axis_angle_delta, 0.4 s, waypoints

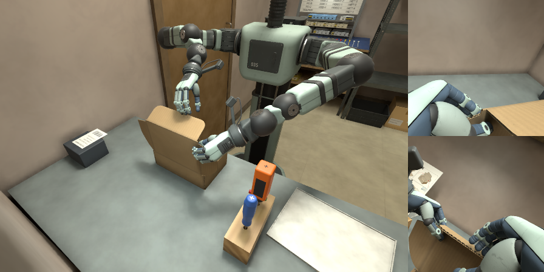R 586 -55 1066, 28 38 -88, 96 -2 29, 38, tips 13 13 105, 18 64 105, 3 64 105, -10 65 102. L 670 13 999, -6 -85 -52, -99 -2 15, 3, tips 13 -27 104, 15 -42 103, 4 -44 105, -11 -44 102. Base. Camera 1032 289 1391, -66 -45 -61, -55 83 -2

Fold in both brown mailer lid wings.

right position: -0.2 -5.3 1.7; rotation: 0.35 -0.27 -0.90 22.1; gripper: 3.6; thumb: 0.0 0.2 0.0; index: 0.0 0.0 0.0; middle: 0.1 0.0 0.0; ring: 0.0 0.0 0.0
left position: -1.0 0.4 0.4; rotation: 0.06 -1.00 0.00 4.3; gripper: 3.3; thumb: 0.0 1.3 0.0; index: 0.1 -1.9 0.2; middle: -0.1 -1.9 0.0; ring: 0.0 -1.6 0.0
base: 0.0 0.0 0.0
